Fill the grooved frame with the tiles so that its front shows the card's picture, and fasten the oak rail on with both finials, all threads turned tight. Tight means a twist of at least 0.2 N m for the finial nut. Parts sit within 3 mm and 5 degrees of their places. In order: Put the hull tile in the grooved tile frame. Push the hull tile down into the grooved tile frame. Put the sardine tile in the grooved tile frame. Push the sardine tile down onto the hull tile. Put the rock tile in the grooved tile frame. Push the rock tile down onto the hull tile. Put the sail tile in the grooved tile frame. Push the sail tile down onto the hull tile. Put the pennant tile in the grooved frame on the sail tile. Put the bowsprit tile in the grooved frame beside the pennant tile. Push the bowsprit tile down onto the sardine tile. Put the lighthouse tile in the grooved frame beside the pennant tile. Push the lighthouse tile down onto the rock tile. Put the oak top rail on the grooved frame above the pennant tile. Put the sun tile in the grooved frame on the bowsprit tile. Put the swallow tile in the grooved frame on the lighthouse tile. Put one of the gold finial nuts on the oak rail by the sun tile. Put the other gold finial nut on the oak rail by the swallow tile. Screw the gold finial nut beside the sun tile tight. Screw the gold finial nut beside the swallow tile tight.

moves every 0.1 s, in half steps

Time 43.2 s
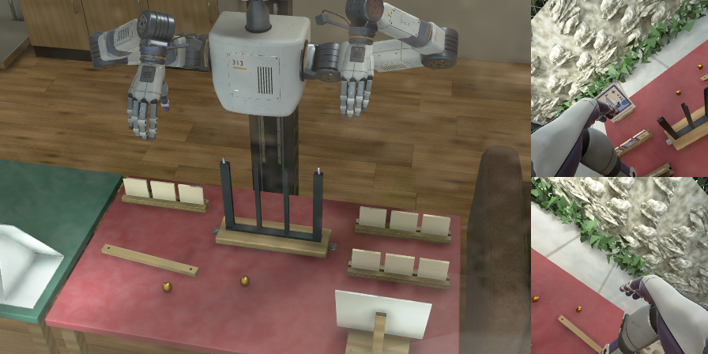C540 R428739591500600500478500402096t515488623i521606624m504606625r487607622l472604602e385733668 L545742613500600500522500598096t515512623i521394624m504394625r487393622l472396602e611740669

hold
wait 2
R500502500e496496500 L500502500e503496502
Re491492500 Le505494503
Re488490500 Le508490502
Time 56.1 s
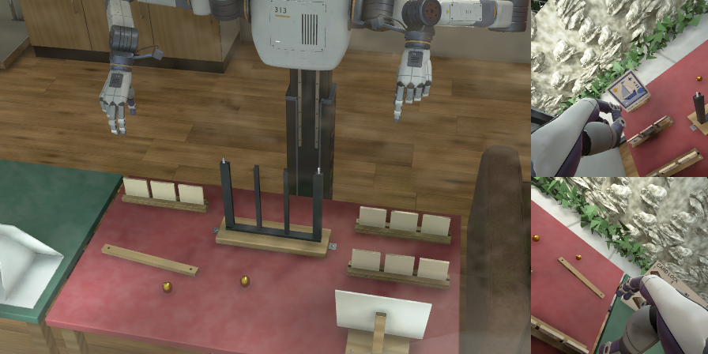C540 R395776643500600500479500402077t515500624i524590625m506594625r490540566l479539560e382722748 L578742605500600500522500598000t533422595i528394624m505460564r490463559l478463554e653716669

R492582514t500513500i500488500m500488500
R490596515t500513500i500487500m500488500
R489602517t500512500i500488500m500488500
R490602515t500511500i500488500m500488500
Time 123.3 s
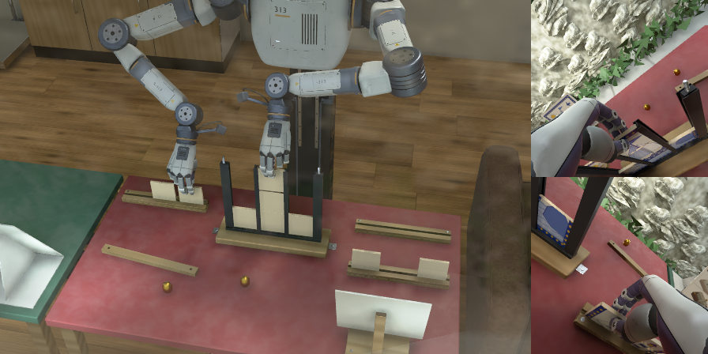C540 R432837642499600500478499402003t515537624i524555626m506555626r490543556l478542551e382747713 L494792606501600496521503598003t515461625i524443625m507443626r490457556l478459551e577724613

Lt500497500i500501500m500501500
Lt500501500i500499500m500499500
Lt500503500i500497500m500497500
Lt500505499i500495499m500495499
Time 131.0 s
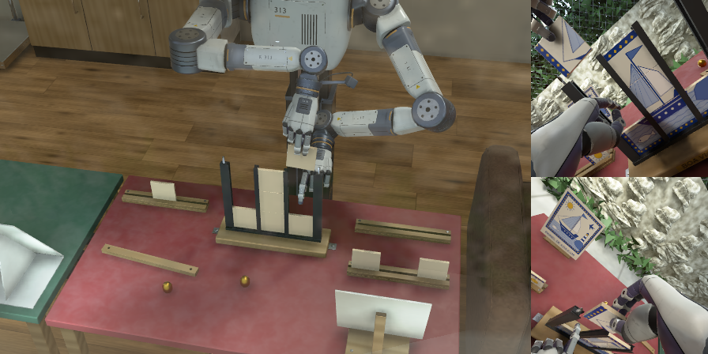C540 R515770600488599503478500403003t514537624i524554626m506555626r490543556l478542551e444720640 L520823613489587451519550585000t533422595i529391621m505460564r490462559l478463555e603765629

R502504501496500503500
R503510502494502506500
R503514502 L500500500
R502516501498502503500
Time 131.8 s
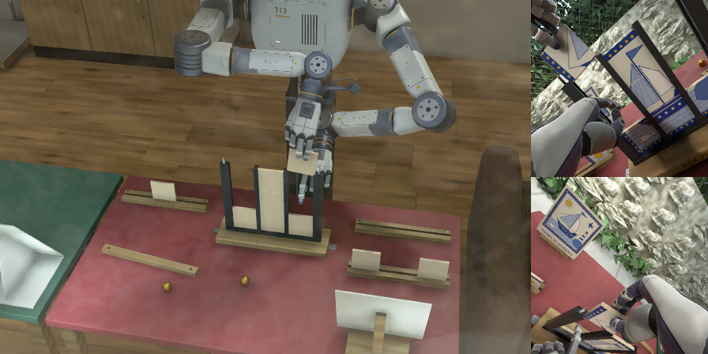C540 R516774600485599500477496403003t514537624i524554626m506555626r490543556l478542551e447721639 L520823613489587451519550585000t533422595i529391621m505460564r490462559l478463555e603765629

R502508501501500498500
R497512501500500496500
R490516501497500489500
R486516504497500485500
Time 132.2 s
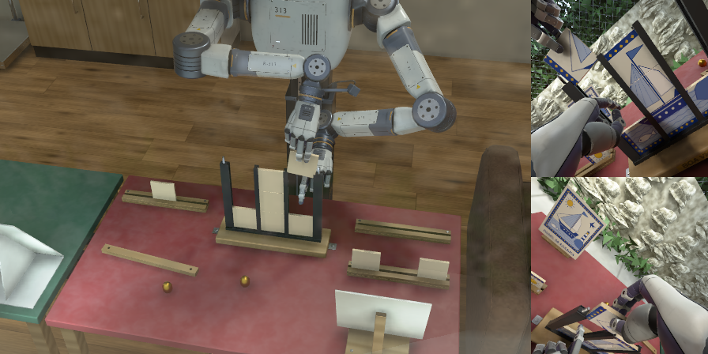C540 R516776600488599500476497403003t514537624i524554626m506555626r490543556l478542551e445723640 L520823613489587451519550585000t533422595i529391621m505460564r490462559l478463555e603765629

R489512503498500487500
R495504502
hold
hold
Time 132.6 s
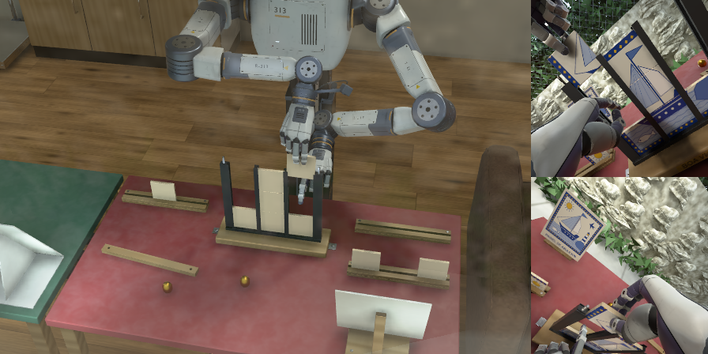C540 R514777601493600499476497403003t514537624i524554626m506555626r490543556l478542551e441725640 L520823613489587451519550585000t533422595i529391621m505460564r490462559l478463555e603765629

hold
R497516501499500497500e495500502
R495534502498500495500
R495556502498500495500
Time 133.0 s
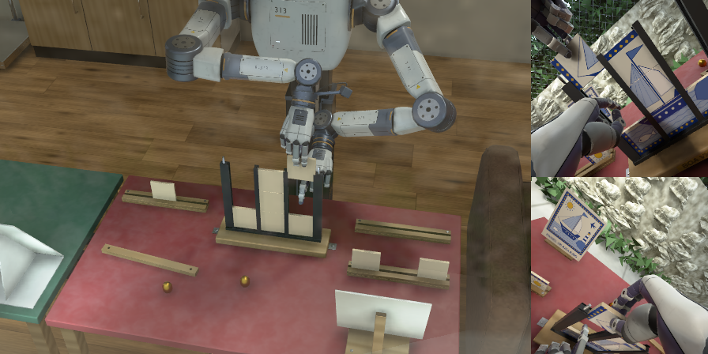C540 R514779601494600498476497403003t514537624i524554626m506555626r490543556l478542551e440726641 L520823613489587451519550585000t533422595i529391621m505460564r490462559l478463555e603765629

R497568501t502509497
R500564500
R500548500
R500528500
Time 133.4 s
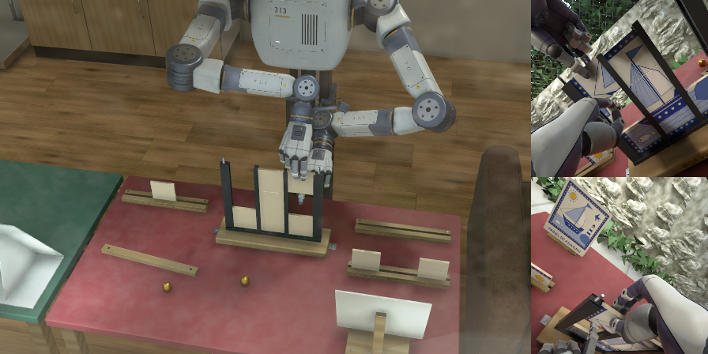C540 R514792601496600498476497403003t515537624i524554626m506555626r490543556l478542551e440733641 L520823613489587452519550585000t533422595i529391621m505460564r490462559l478463555e603765629

R500516500t501507498i499497499m500497499
R500506500t500502500i500499500m500499500
Rt500499500i500501500m500501500
Rt500497500i500503500m500503500 Li500499500
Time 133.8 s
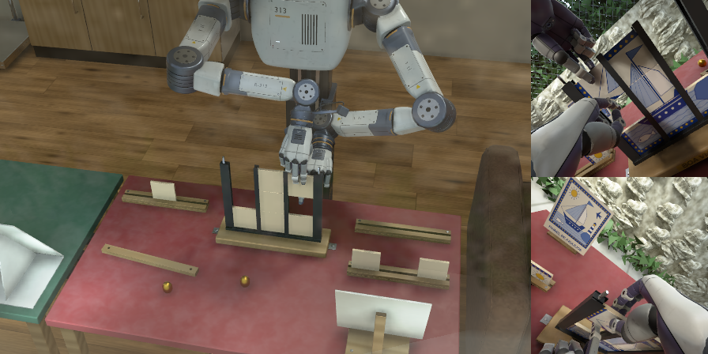C540 R514794601496600498476497403005t514536625i524555626m506555626r490543556l478542551e440734641 L520823613489587452519550585000t533422595i529391622m505460564r490462559l478463555e603765629

Rt500495500i500505500m500505500
Rt500494500i500508500m500507500r500498504l500499503 Li500498499
Rt501497500i500505500r500499503
Rt501500500r500498507l501498506
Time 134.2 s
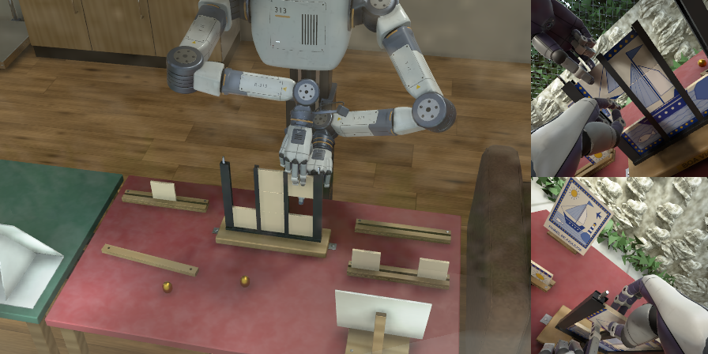C540 R514794601496600498476497403017t514530625i524562626m506562626r490541558l478541553e440734641 L520823613489587452519550585000t533422595i529391622m505460564r490462559l478463555e603765629

Rr500499504l500499503
hold
R500496500m500499499r500500502l500500502 L500502500i500498499
R500482500 L499514497i500497499
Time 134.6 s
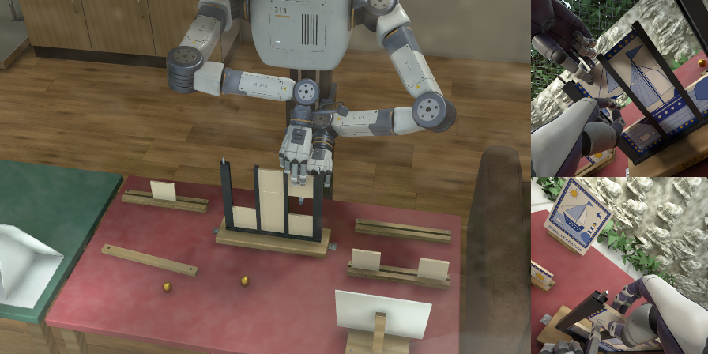C540 R514794601496600498476497403016t515531625i524562626m506563626r490540562l478540556e440734641 L520823613489587451519550585000t533422595i529391621m505460564r490462559l478463555e603765629

R500462500r500500502e494474499 L499528497
R498436503r500500502l500500502e494462499 L499538497
R491424511r500500502e483454502 L500540500
R469444535 L501536503
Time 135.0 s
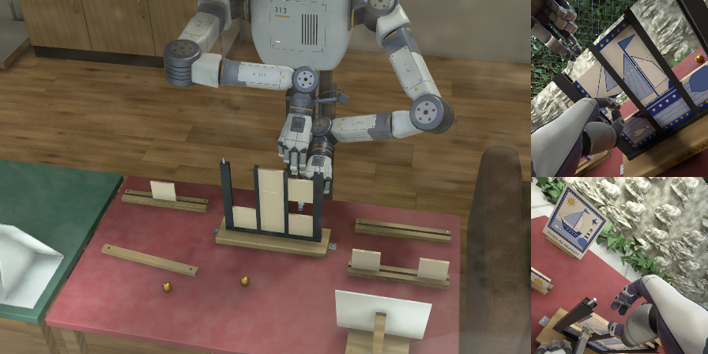C540 R513783601496600498476497403016t515531625i524562626m506562625r490540565l478539559e439728641 L520830613489587451519550585000t533422595i529389621m505460564r490462559l478463555e602768630

R445478561501500498500l501500501 L502530505i501500500
R430510578 L501518507
R425526582e423514535 L500510509i500501500
R423536576e423514540 L501504510
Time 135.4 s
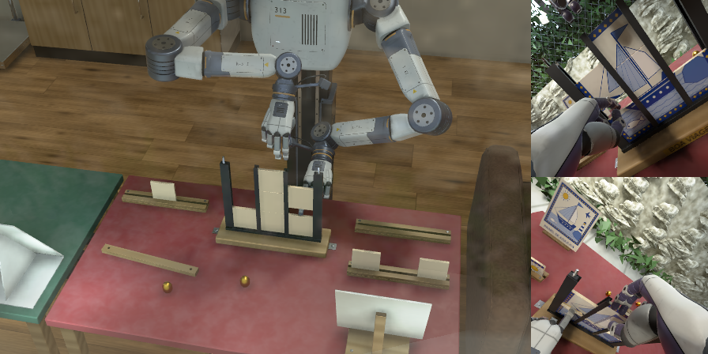C540 R501782615497600497476497403016t515531625i524562626m506562625r490540566l479539560e426728647 L520834614489587452519550585000t533422595i529390621m505460564r490462559l478463555e601770632

R420538570e416514547 L501504510
R414540560503500499500e415516558 L503506511i500499500
R407544552e411518570 L502504513
R402546540e410516580 L505496516
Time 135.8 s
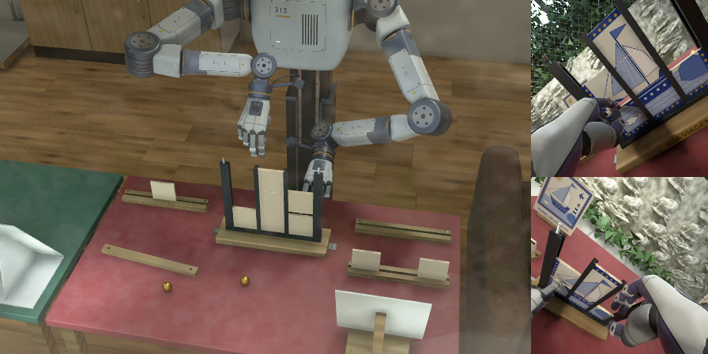C540 R485790627498600498476498403016t515531625i524562626m506562625r490540566l479539560e409731658 L521835616489587452519550585000t533422595i529390621m505460564r490462559l478463555e601771632

R402546532e411514590 L503486524
R402546528500498500500e415506599 L495470538500502500500
R401548525 L481458547500506500500e482504495
R400548524 L447460542500510500500e455508486
